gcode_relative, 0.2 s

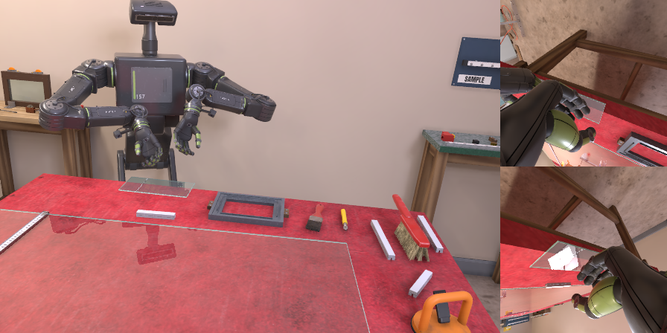R 434 -68 79, 97 -23 -5, 9 54 -83, 22, tips 15 29 124, 21 66 125, 4 66 126, -12 66 122, -28 69 110. L 428 116 106, 90 12 -42, 27 60 75, 22, tips 15 -29 124, 21 -66 125, 4 -65 125, -13 -66 121, -28 -68 109. Base. Camera 1873 -162 593, -89 30 -35, 30 95 7

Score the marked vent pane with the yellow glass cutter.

T1 G91 G1 X-14.7 Y-2.1 Z-5.2 A-7.5 B-0.4 C-0.3 S22.5
T2 G91 G1 X0.2 Y-13.3 Z-10.5 A7.0 B-6.0 C-10.3 S22.1
